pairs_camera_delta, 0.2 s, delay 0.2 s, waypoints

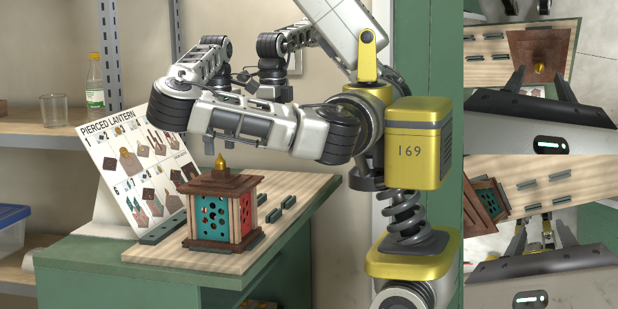R 102 -51 1816, 5 97 23, 37 -23 90, 59. L -26 -18 1647, 4 97 23, -62 21 -76, 58. Base. Camera 1440, -4 -97 -23

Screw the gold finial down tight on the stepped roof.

R: position x=+0 y=-1 z=-1 rotation rx=-0.1 ry=+0.0 rz=-0.1 | L: position x=-1 y=-11 z=-85 rotation rx=-0.1 ry=+0.2 rz=+0.1 grip=+19 | base forward=+0 left=+0 turn_left=+0.0
